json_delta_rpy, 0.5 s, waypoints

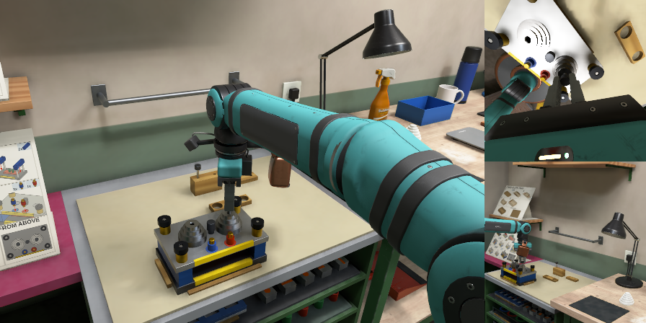R 455 -182 151, 0 0 -100, 64 -77 0, 17. Camera 8 333 601, 56 -69 -45, -77 -64 4

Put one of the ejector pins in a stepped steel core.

{"arm": {"position": {"x": -0.2, "y": -0.2, "z": -14.0}, "grip": 0.26}}
